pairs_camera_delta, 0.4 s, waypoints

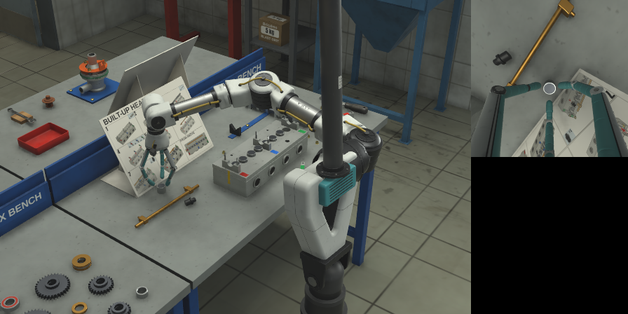R -262 83 2339, 1 84 55, -83 -29 47, 43, tips 0 -28 199, 24 14 200, -24 14 199. Base. Camera 1388, -2 -84 -54

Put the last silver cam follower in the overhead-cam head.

position x=-1 y=+17 z=+10 rotation rx=-0.1 ry=+0.0 rz=+0.0 grip=-1 thumb thumb_x=+0 thumb_y=+0 thumb_z=+0 index index_x=-1 index_y=-1 index_z=+0 middle middle_x=+0 middle_y=+0 middle_z=+0 | base forward=+0 left=+0 turn_left=+0.0
